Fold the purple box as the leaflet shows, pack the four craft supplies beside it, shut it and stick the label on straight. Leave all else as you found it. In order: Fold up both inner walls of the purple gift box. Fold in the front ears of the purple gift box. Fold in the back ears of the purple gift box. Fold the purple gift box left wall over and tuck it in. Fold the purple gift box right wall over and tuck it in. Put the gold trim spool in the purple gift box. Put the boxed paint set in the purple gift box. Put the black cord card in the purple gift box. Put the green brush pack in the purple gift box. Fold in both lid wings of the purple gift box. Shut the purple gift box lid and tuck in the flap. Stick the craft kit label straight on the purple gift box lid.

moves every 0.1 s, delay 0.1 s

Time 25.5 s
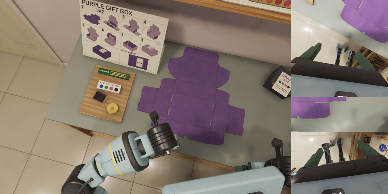C571 R601699246499600501600501500110e671674230 L512696268500600501600500499110e450673235

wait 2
L501500499499500499500
L504501498499499498500
L506502497498498497500
L508503495497497496500
L511504493495497494500e499501500
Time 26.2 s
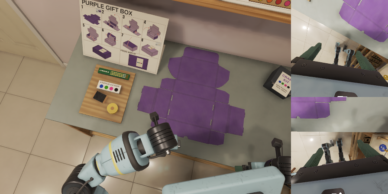C571 R601699246499600501600501500110e671674230 L514697267503600498600497501110e450674236

L513504491494496493500e498501499
L515503490493495492500e498502500
L518502488492494491500e498504501
L520502486490493490500e498504501
L521501484488492489500e497504500
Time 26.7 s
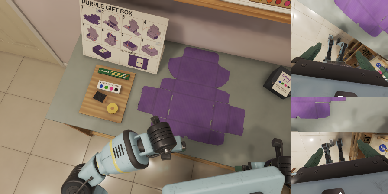C571 R601699246499600501600501500110e671674230 L523698261519597487598483512110e449675236

L523498483487490488500e497505501
L524496482485489488500e497506501
L525493481482488488500e497506501
L525490481479487488500e497506501
L525485481477486488500e497506501
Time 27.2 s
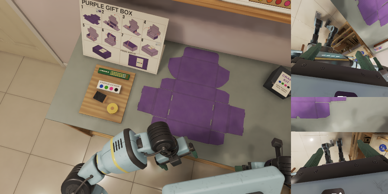C571 R601699246499600501600501500110e671674230 L536696251544583466587470538110e448678236

L526482482475485489500e497506501
L525478484472485490500e497508502
L524475487469484491500e495509501
L522472491466483492500e496508501
L521469496463483493500e495510501
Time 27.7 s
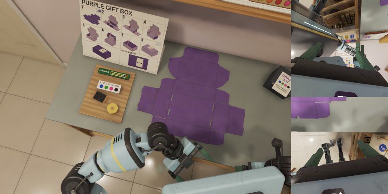C571 R601699246499600501600501500110e671674230 L550685242570549448566486574110e446681237

L519468502460484493500e495510501
L516467507458485494500e495509500
L513469513456485496500e496508500
L511472520454486498500e494511500
L509476525453488498500e496510501
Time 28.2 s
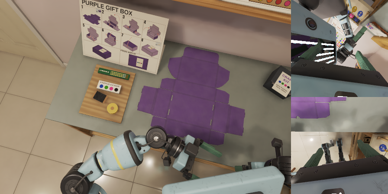C571 R601699246499600501600501500110e671674230 L559667246588500453542545579110e444685237

L507482531452489499500e496508500
L505489536450489500500e496509500
L503497539448490500500e496510500
L502506540447491501500e494511499
L501516541447492502500e496511500
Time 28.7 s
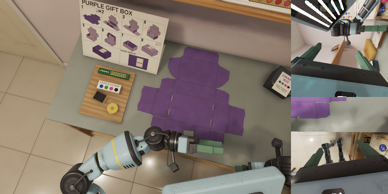C571 R601699246499600501600501500110e671674230 L562661264595470488531594514110e442690237

L500525540447492502500e495508498
L498533539447491503500
L495535538450489505500
L490533537456487507500
L485529534463485508500
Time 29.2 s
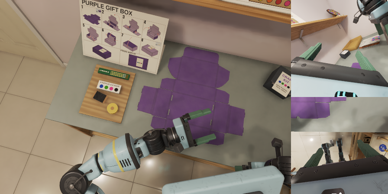C571 R601699246499600501600501500110e670674230 L561677286594486531531568433110e440694237

L481524531468483508500e497498497
L477521527471483508500e499497498
L474519523473483508500e499494497
L472518517474483508500
L471518512474483507500
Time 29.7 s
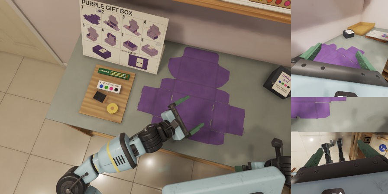C571 R601699246499600501600501500110e671674230 L549689301580525555549528417110e439691235

L470516507475483507500
L469516502476483507500e500493497
L469515497477484506500e499496497
L469513493477484506500e498495496
L470510489478484506500e499493496
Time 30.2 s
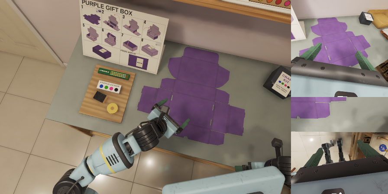C571 R601699246499600501600501500110e671674230 L532698303557559557572498431110e438687232

L471509486480485506500e500492496
L471507484481486507500e499494496
L472505482481487507500
L474503480482487506500
L475501479484488506500
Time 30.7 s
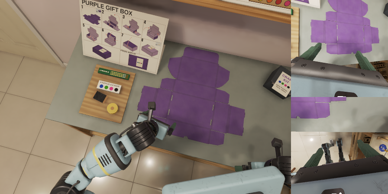C571 R601699246499600501600501500110e671674230 L516702294535584542589485457110e437683230

L476499479485489507500e500495497
L478498479486490507500e501497499
L480498479487491506500
L480496480488491506500
L481495481489492506500
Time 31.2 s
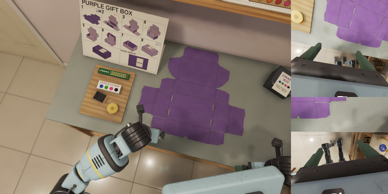C571 R601699246499600501600501500110e671674230 L503701282518596524597487479110e437681228

L484495482490493506500
L485495483491494505500e500498499
L486495485492495505500
L488495487494496505500
L490495488495496504500
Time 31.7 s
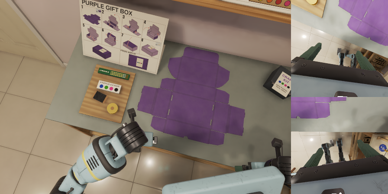C571 R601699246499600501600501500110e671674230 L495698273506599509600495493110e437679226

L491496490495496503500
L492496492496497503500
L495497494497498502500e501501502
L497498496498499502500
L498499498
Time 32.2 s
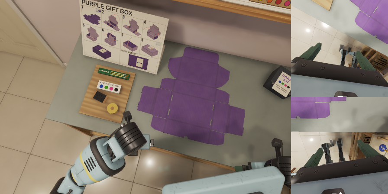C571 R601699246499600501600501500110e671674230 L491696268501600502600499499110e437678226

hold
hold
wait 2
R499501499499500501500
R498502498498500502500
R497503497496500503500
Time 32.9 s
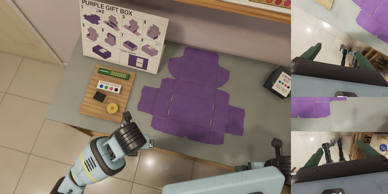C571 R601699246498600500600502500110e671674230 L490696268500600501600500499110e437678226

R495504495494501505500e502502499
R493505494492501506500e504502498
R491505493491501507500e504504499
R489505492489502509500e505507500
R488505491488503511500e506508499
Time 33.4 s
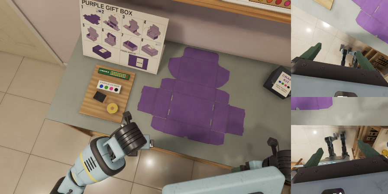C571 R597701243488598486599512497110e672676230 L490696268500600501600500499110e437678226

R487503490486504512500e507508498 L500500500
R485501490484505513500e507508498
R483498491483506515500e508510498
R480493491483509516500e508511498
R478488493482512516500e507508497
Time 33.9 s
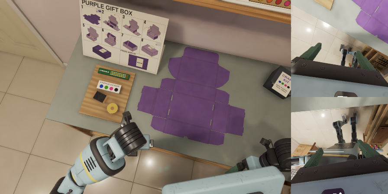C571 R589702238462584462592533481110e676681229 L490696268500600501600500499110e437678226

R476483494482514516500e507505495
R475478496482516515500e507505495
R475473499481517514500e506505496
R476470503479519514500e505504496
R478467506477520514500e506504495
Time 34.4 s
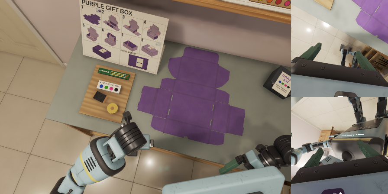C571 R576690236429553453570543443110e679684227 L490696268500600501600500499110e437678226

R480465510476520514500e506504495
R483464516473520513500e506502494
R487464522471521513500e506505495
R492465528470521514500e506504494
R497468533468521514500
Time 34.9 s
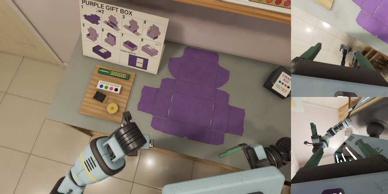C571 R566670244405512470532516407110e682685224 L490696268500600501600500499110e437678226

R501472538466521513500
R506477543464521513500
R511484547463522513500e506502492
R516491549462521513500e508503491
R521500550461521513500e506504493
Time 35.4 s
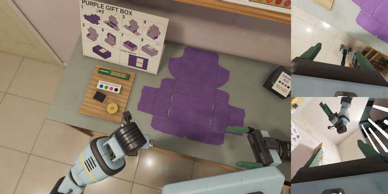C571 R569658267403481513497454411110e686688221 L490696268500600501600500499110e437678226

R526509550461521513500
R529518547461521513500
R532527543460521512500
R534535538460521512500e507505492
R535540531461522512500
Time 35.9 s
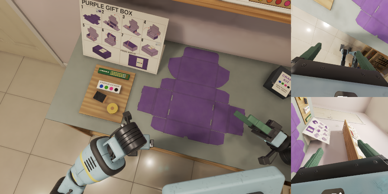C571 R584667293422489562491405471110e689689217 L490696268500600501600500499110e437678226

R534544523460521512500
R531537514461521515500
R526528506461521518500
R521522499462521520500
R518519493463521520500
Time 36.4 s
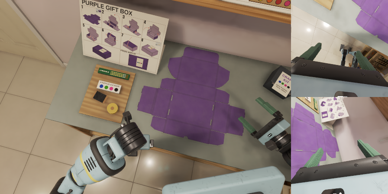C571 R601686301449527582523413543110e691691215 L490696268500600501600500499110e437678226

R516519487465522519500
R514518482466522516500
R512518477468521514500
R511516473470521512500
R511513470471521510500
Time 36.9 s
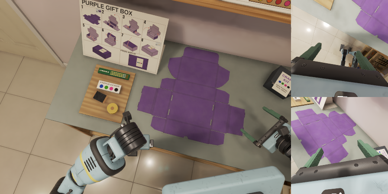C571 R609697292466563569568466565110e689688215 L490696268500600501600500499110e437678226

R510511468472520508500
R510509467474519505500e497496503
R510507466477518503500e496497504
R509505466478517501500e497495502
R509502467480516500500e496494502
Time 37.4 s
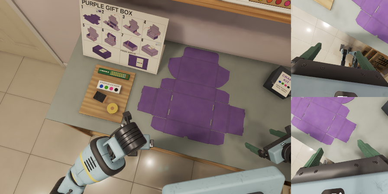C571 R615702274478588542591502542110e688685215 L490696268500600501600500499110e437678226

R510500469482515499500e496495502
R510498471484513498500e498497501
R510497474486511497500e497497502
R509497476488510496500e498498502
R508496478489509496500
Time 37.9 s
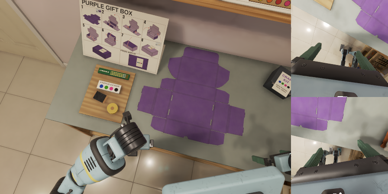C571 R620701257489598518598508516110e687683216 L490696268500600501600500499110e437678226

R508496481491508496500
R507496484492506496500
R506496487493505496500
R505497490495504497500e499500502
R504498492497503498500e500502502
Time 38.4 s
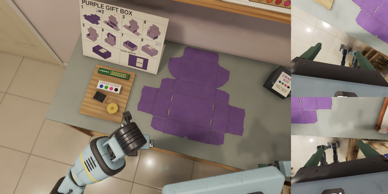C571 R624699248498600503600502502110e686681216 L490696268500600501600500499110e437678226

R503499495498502499500
R502499498
hold
R500500500
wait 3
L500501500
hold
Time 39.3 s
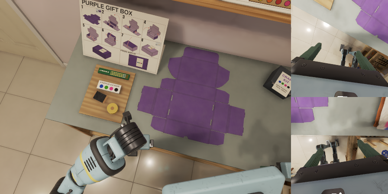C571 R625699246499600501600501500110e686681216 L490696268500600501600500499110e437678226

R500501500e501497499 Le499497499
Re501495498
Re501494498 Le498495498
Re501494498 L499502500499500500500e498495498
Re502492497 Le498493497
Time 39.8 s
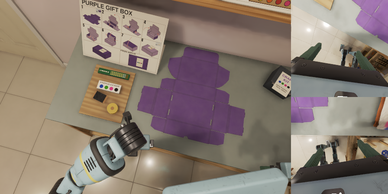C571 R625699246499600501600501500110e687680215 L490696268500600501600500499110e436676225

Re502492497 Le498492497
Re502491496 Le497491497
R500501500499500500500e502490496 Le497491497
Re502490496 Le497490497
Re503490496 Le497489496
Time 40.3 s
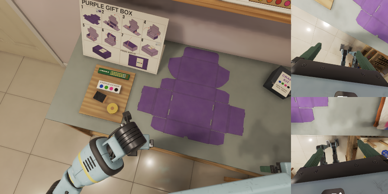C571 R625699246499600501600501500110e688675213 L490696268500600501600500499110e435671224

Re503489495 Le497488496
Re503488495 Le497488496
R500501499e503488495 L500501500e497488497
Re503487495 Le497487497
Re503486495 Le497487496
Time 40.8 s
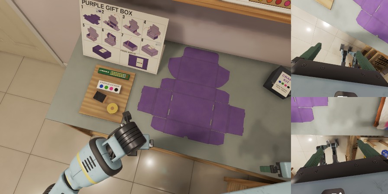C571 R625699246499600500600501500110e689669211 L490696268500600501600500499110e433665222

Re502487496 Le498487497
Re502488497 Le498488497
Re502488497 L500500499e498488497
Re502488497 Le498488497
Re502488497 Le498488498
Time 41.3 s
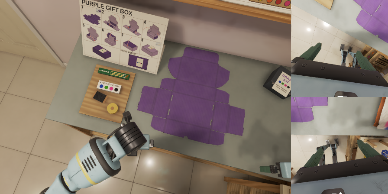C571 R625699246499600500600501500110e691661209 L490696268500600501600500499110e432658220

Re502487497 Le499487498
Re501487497 Le499487498
R500500499e501489497 Le499489499
Re501488498 Le499489499
R500500500e501486498 Le499486498
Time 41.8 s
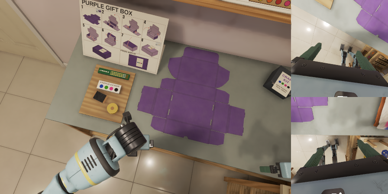C571 R625699246499600500600501500110e691655207 L490697268500600500600500499110e431651219

Re501485497 Le499485498
Re500484497 L500500499e500484498
Re500486498 Le500486498
Re500486498 Le501486499
R500499500e499483498 Le501484498
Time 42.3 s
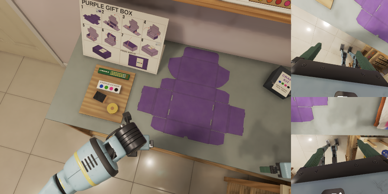C571 R625699246499600500600501500110e691647206 L490697268500600500600500499110e431644218

Re499484498 Le502485499
Re499487498 Le502487498
Re499489498 Le501489498
Re499488498 Le502490499
R500499500e499488498 L500499500e502489498
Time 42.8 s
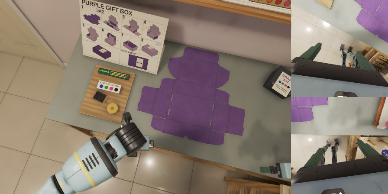C571 R625699246499600500600501500110e691639205 L490697268500600500600500499110e432636217

Re499492499 Le502492499
Re499493499 L500498500e501493499
R500499500e499495499 L500499500e501495499
R500497500501500500500e500496499 L500497501501500500500e501494498
Re500497499 Le500497499
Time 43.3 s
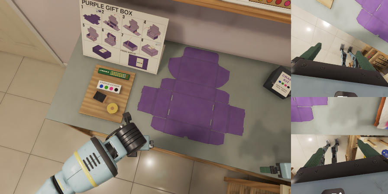C571 R625699246499600500600501500110e690635205 L490696268500600500600500499110e433632217

hold
hold
hold
hold
hold
B503504496
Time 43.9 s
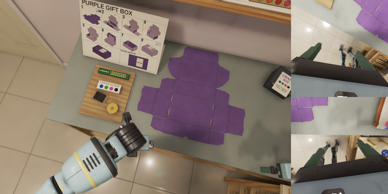C571 R625699246499600501600501500110e690634205 L490696268500600501600500499110e433631217

B509510491
B515516485
R498500503 B520521480
B524526475
L500500500 B527529471
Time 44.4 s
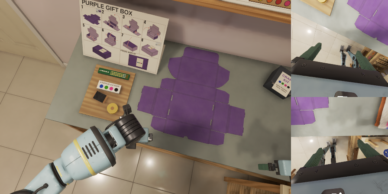C571 R623699249499600501600501495110e686634205 L489696276500600501600500495110e430631228

B530532469
B531533468
B531534467
B531533468
B529530470
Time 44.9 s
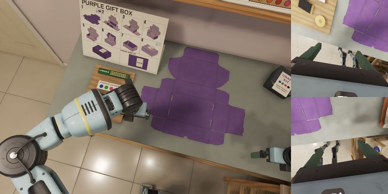C571 R617699258499600501599501484110e675634206 L488696300500600501599500483110e423631259

B526527473
B522523477
B517519482
B511513487
B506507493
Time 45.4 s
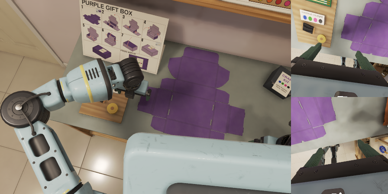C571 R614699265499600501597501474110e666634208 L489696320500600501596500474110e421631285

hold
hold
hold
hold
hold
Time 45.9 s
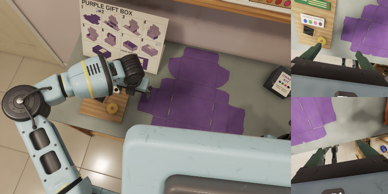C571 R614699266499600501596501473110e665634208 L490696322500600501596500472110e421631288

hold
hold
R504508509500500500460 L501510503500500500460
R509518520500499499460 L501521507500499501460
R513526530499499498460 L501532512500499502460
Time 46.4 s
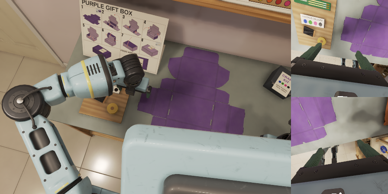C571 R614700267499600501596501473105e665634209 L490697323500600501596500472102e421632289

R516530537499499498460 L501539514500499502460
R517533539500499498460 L502543514500499502460e515516509
R517534539500499498460 L502543514501499501460e516516509
R516534538500499498460e485512529 L501543513501499501460e515519507
R515536534500499498467e484514527 L500544509500499501470e514521506
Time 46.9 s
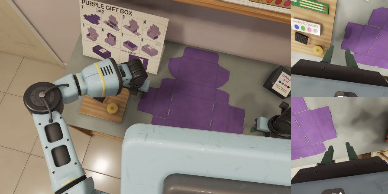C571 R623716287502600499597497475033e659641223 L491718330497600501597503475030e429640294

R512540525e486519520 L499541506
R509545513e489523514 L498539502
R505538505e493519508 L498529500
R502530500e495515504 L499520499
R501520499 L500513500
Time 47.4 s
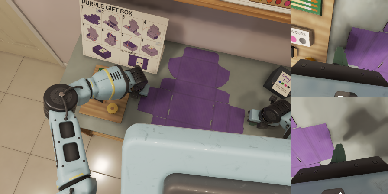C571 R628738298504600498597496476000e652651234 L490740333496600500597504476000e434651296

R500513500 L500509501
R500507500 L499506499
hold
hold
R495502501 L503503499
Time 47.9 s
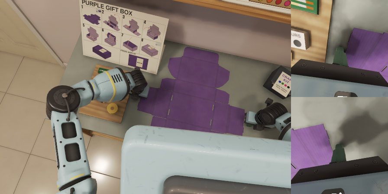C571 R628744298504600499597496476000e651654234 L490743333496600501597504475000e435653296

R491503502 L507503498
R488502503 L510502498
R489501503 L510501498
R492498502 L508498498
R495493501 L506493498
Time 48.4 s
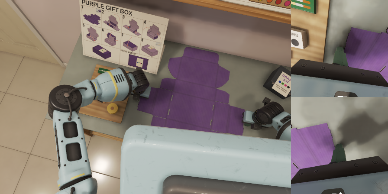C571 R625744298505600499597495475000e650654236 L492743333495600501597505476000e437653296

R498485501 L504485500
R495479502 L506479499
R489475503 L510475497
R487476503e499486504 L513475497
R499490500 L501490500
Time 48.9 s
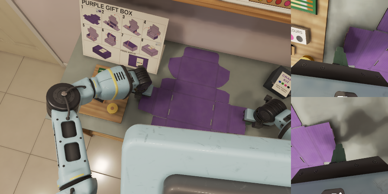C571 R623736299505600499597495475000e651651235 L494735332495600501597505476000e436649296

R513507497 L487508503e492500497
R516521496 L484521503
R510525498 L490524503
R502521499 L498521500
R496512501 L504512499
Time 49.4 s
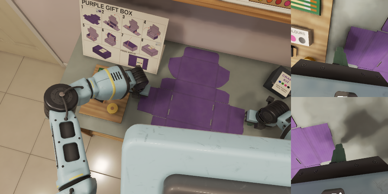C571 R627740298504600499597496476000e652652234 L491739333496600501597504476000e435651296

R494505502501500504500 L507505498500500496500
R492500502502500509500 L508500498498500491500
R492492501504500515500 L507492498496500485500
R491485501505500520500 L508484498495500480500
R486482503506500523500 L513482496494500477500
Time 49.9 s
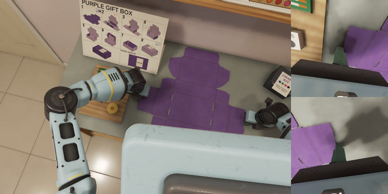C571 R624742299492600502597509476000e653655232 L493741333508600498597492476000e432654294

R487483504505500521500e509504484 L513483497494499478500
R484480505504500515500e505498492 L517481496496499485500
R480476506502500508500 L520476496498500492500
R478472506501500503500 L523471495e505487505
R476472506 L524471494
